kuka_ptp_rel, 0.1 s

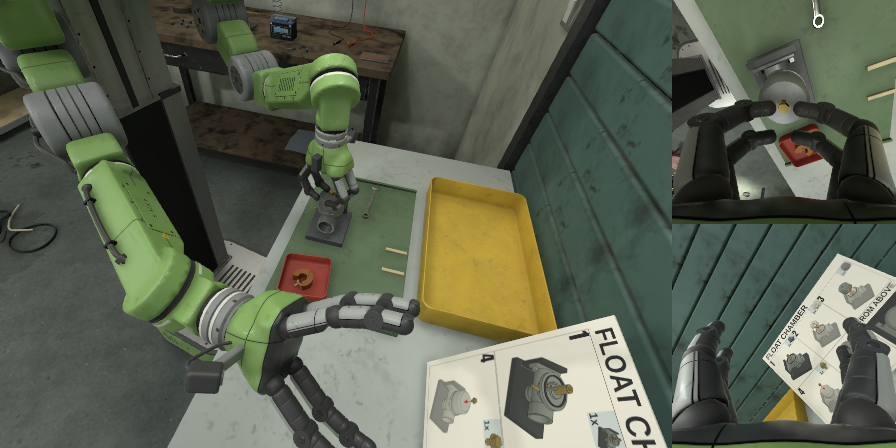R joints 25 -32 94 23 124 -32 36, 671 -358 293, 99 -1 11, 9 -59 -80, 126, tips 18 -74 147, 18 74 147, -18 74 147, -18 -74 147. L joints -27 -15 65 64 118 151 -46, 441 17 118, 0 0 -100, 98 -19 0, 16, tips 18 16 130, 18 -16 130, -18 -16 131, -18 16 131. Torso joints 738. Base. Camera 657 -460 591, -26 64 -72, 90 43 7

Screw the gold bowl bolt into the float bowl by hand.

R: PTP_REL {A1 0.00, A2 -0.05, A3 0.11, A4 -0.02, A5 -0.09, A6 0.02, A7 0.08}
L: PTP_REL {A1 0.44, A2 0.70, A3 -0.24, A4 -0.50, A5 0.13, A6 -0.06, A7 11.86}
